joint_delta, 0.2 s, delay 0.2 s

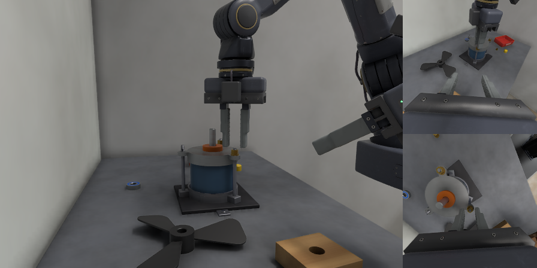R joints -25 37 -34 95 0 51 131, 493 -219 134, 0 0 -100, -73 69 0, 24. L joints 21 43 40 123 -42 -7 -23, 443 -35 157, 35 -77 -53, -91 -41 0, 56. Torso joints 488. Base. Camera 790 266 235, -42 -90 -15, -91 42 -1

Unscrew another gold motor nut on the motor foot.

R507512504506505481497500 B500500500
